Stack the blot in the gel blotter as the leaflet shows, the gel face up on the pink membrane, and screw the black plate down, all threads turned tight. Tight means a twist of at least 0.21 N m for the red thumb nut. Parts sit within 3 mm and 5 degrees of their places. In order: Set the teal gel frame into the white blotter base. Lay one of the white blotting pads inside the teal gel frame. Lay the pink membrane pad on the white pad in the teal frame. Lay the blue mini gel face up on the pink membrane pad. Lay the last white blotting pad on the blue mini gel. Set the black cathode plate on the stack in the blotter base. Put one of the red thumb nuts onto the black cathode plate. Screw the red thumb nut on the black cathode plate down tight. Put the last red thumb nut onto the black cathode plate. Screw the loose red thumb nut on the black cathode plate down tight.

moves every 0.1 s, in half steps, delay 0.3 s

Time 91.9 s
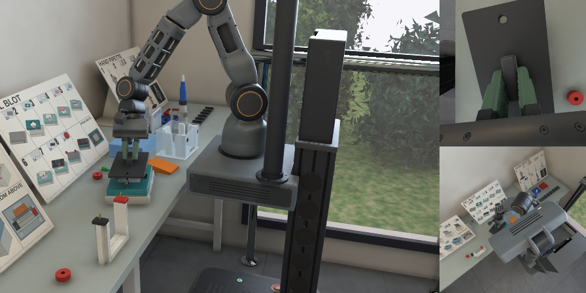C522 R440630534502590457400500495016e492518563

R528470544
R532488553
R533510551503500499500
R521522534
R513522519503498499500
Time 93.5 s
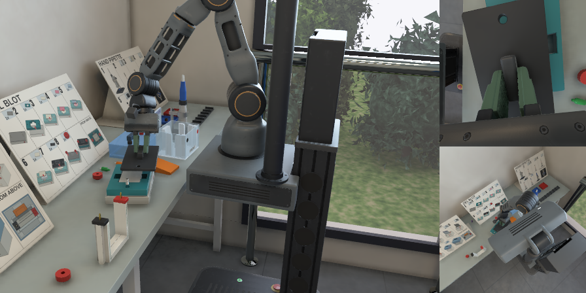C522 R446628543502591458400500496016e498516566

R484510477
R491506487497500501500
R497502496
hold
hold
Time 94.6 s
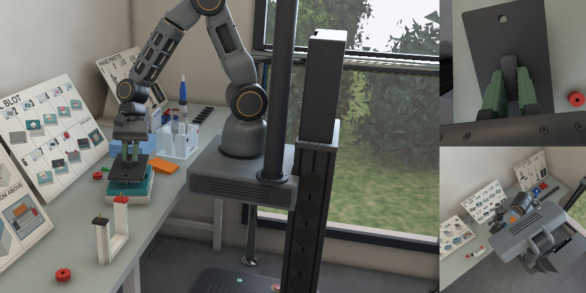C522 R440631534501590457400499496016e491518563

R500498500
hold
hold
hold
hold
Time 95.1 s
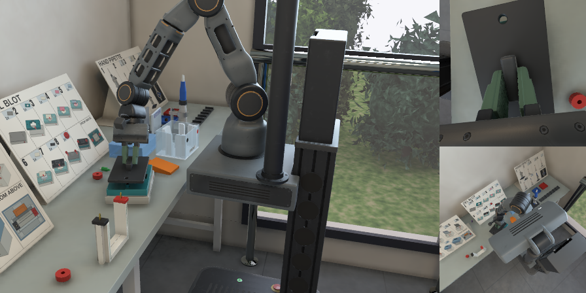C522 R440633533501590457400499496016e490519563

hold
R501490503
R501484503
R500482500
R500484500
R500488500
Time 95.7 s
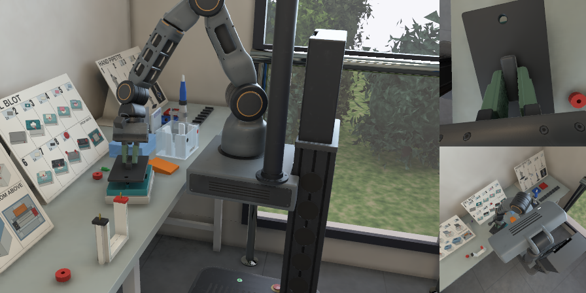C522 R440632534501590457400499496016e490519563

hold
hold
hold
R501500507
R500502513
R498506513
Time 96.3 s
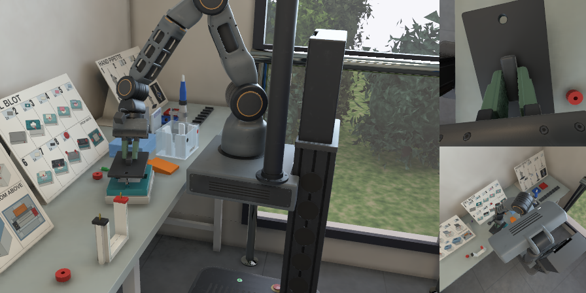C522 R440629534501590457400499496016e493518563

R498510508
R500506504
hold
R502498501500498500500
hold
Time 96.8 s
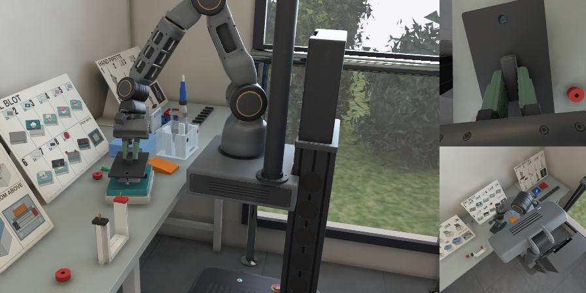C522 R440631536501590457400499496016e491518564

R500500500
R500504500
R500508500
R500510500
R499510502
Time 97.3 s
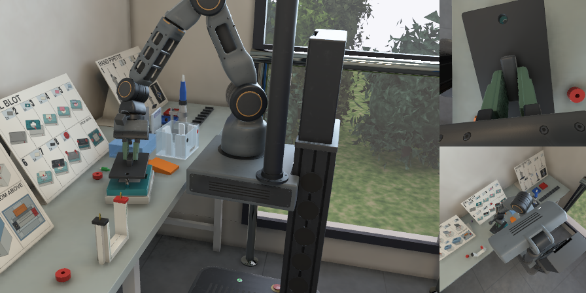C522 R440631536502590457400499495016e491518564

R499510502
R499510502
R500510500
R500510500
R500508500
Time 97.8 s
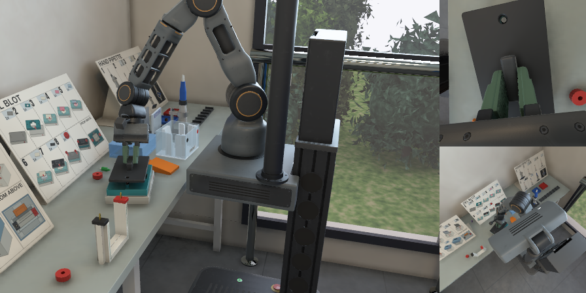C522 R440634536502590457400499495016e489520564

R500508500
R500510500
R500510500
R500508500
hold
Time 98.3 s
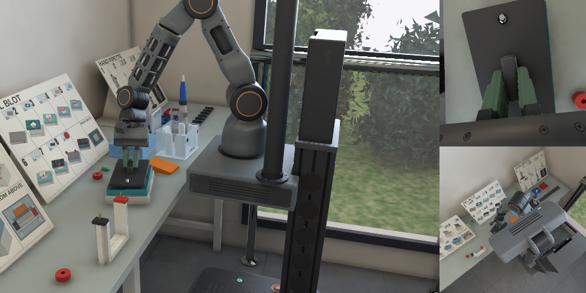C522 R440638536502590457400499495016e485521563

R500498500
hold
hold
hold
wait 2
R500500500500500500514
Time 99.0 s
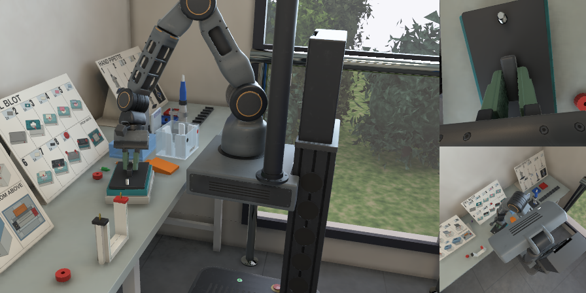C522 R440639536502590457400499495016e485522563

hold
hold
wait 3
R501484503
R501468498500500500518
R499464479
